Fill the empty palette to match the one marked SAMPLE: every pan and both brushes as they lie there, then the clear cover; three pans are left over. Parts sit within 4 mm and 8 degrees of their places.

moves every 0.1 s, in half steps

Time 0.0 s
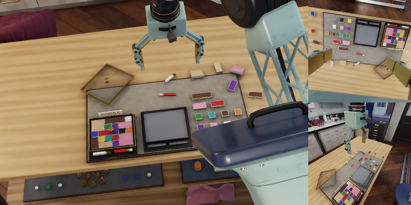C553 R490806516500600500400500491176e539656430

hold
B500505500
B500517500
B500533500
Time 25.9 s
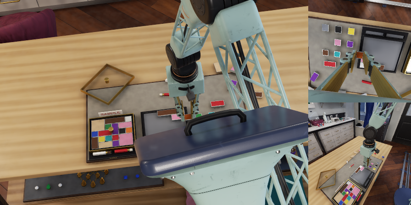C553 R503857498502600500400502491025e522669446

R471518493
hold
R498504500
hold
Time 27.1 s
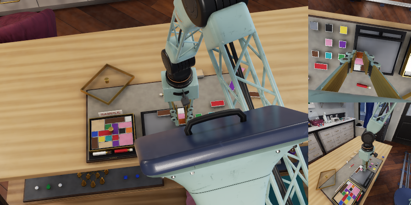C553 R498863498500600500400500491025e520673449

R503500505500500500515
R502500502500500500506
hold
hold
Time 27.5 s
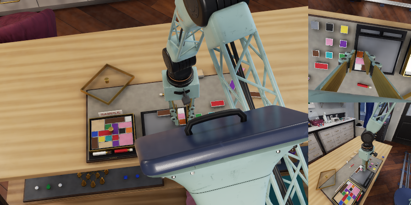C553 R498863498500600499400500491031e520673449

hold
hold
R502488498
R507478495500500500505
R527468484
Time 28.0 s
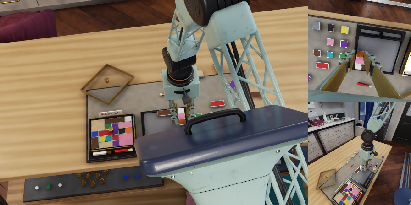C553 R499860498500600500400500491032e521671448

R549470474
R569476463
R579488454
R585500451
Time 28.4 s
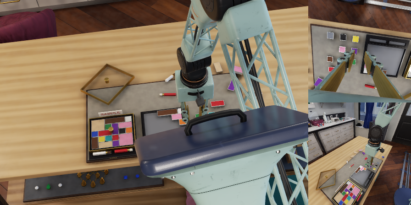C553 R511856491499600501400499491036e530664444

R583508451498498498500
R572518459
R558526467
R536526480
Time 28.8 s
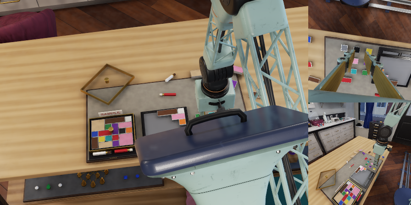C553 R526859482499600501400499490036e538663445

R518522491
R503512496
R500506500
hold
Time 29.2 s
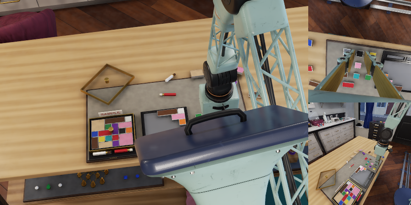C553 R528862481499600500400499490036e538664447

hold
R498510498
R498516498
R498520498
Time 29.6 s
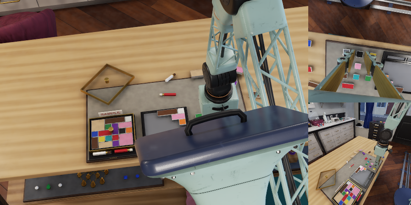C553 R528864481500600500400500490036e538666449

R500514500
R500508500
hold
hold
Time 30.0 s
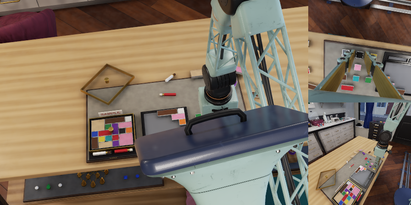C553 R528866481500600500400500490036e537667450

R500500500500500500486
hold
hold
hold
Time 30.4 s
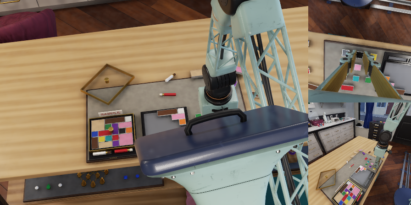C553 R528866481500600500400500490025e537667450

hold
hold
R500500500500500500496
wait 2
R498488502
R491476505
R467464513
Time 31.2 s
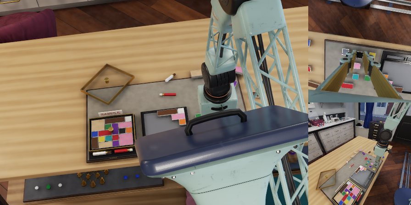C553 R527862481500600500400500490025e537666448

R441462525
R417468535
R406478539
R400488542
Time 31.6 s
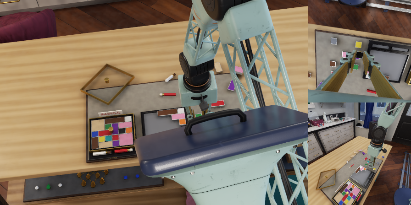C553 R513857487501600499400501490025e529664444

R400494542
R408504539
R424512532
R450518520
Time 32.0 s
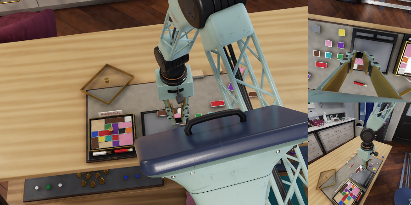C553 R493857495502600499400502490025e518669444

R476518510
R491512505503502505500
hold
hold
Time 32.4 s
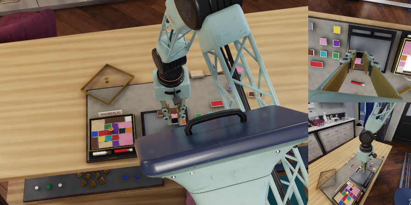C553 R491859496500600500400500491025e516671446

hold
R500506498
R500512498
R500516498
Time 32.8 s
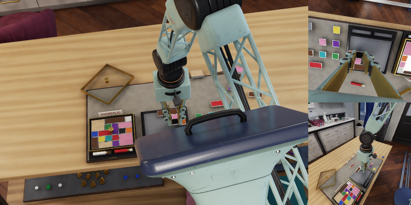C553 R491861496500600500400500491025e516672446

R502514500
R503508505
R507504509
hold
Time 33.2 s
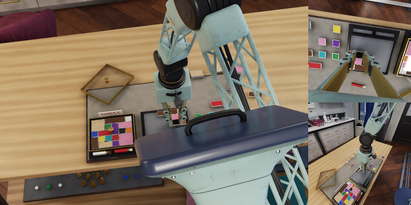C553 R492863497500600500400500491025e516673448

R503500505500500500514
R502500502500500500506
hold
hold
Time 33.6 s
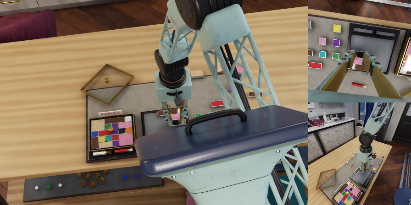C553 R492863497500600500400500491031e516674448

hold
hold
R504488503
R511476510500500500531
R528470529498504500500
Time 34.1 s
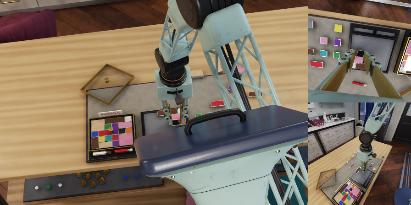C553 R493860498500600500400500491031e517672447

R547474548494508501500
R562480565489512502500
R571482573487514504500
R572488577485516504500
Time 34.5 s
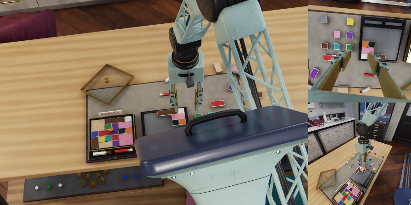C553 R504855510498600494400498499062e528673453

R574492577485518504500
R574496577485518504500
R576500578486516502500
R574502577486516502500
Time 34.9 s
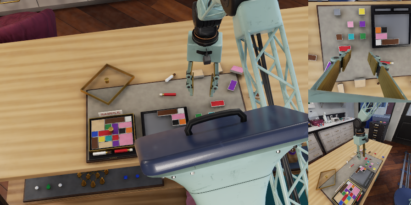C553 R519854526494598483401496511062e542682464

R574502577486516502500
R574504577486516500500
R574508577486516500500
R574510577486516500500
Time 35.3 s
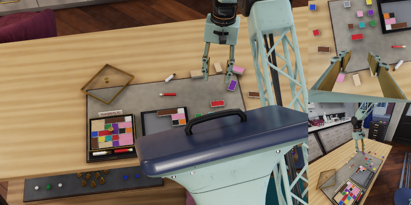C553 R533854540491596474402497521062e553696476

R576514578486516500500
R575518575486516498500
R571522573486516498500
R564528564486516498500
